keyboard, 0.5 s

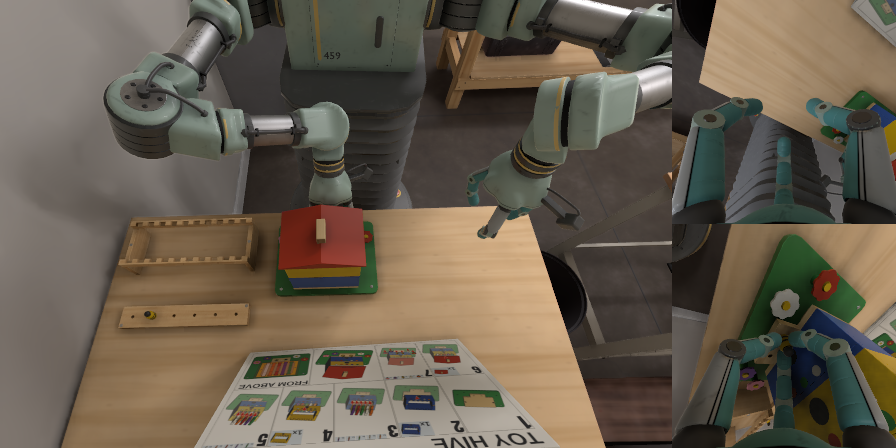R -27 657 327, 1 92 -40, 1 -40 -91, 12, tips 0 -12 146, 13 7 146, -13 8 146. L 258 516 281, 1 100 0, -46 0 -89, 57, tips 0 37 147, 31 -18 146, -32 -18 147. Base. Camera 705, -3 89 46, 100 3 0

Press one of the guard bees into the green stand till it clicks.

R> f8 w1 x12 thumb 0 4 -3 index -6 -3 -5 middle 5 -3 -4 L> x1
